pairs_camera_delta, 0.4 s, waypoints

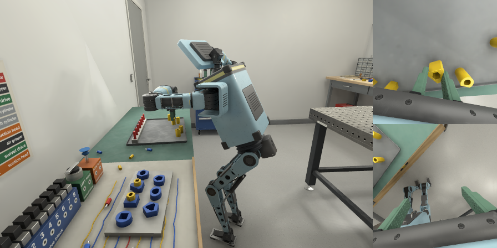R 185 -382 1669, 4 94 33, 49 -30 82, 110. L -100 -41 1521, 4 94 33, 31 -33 89, 28. Base. Camera 528, -4 -94 -33

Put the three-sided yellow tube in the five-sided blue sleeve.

R: position x=+0 y=+0 z=-1 rotation rx=+0.2 ry=+0.1 rz=+0.0 | L: position x=-32 y=-20 z=-92 rotation rx=-0.1 ry=-0.6 rz=-0.2 grip=-8 | base forward=+0 left=-1 turn_left=+0.0
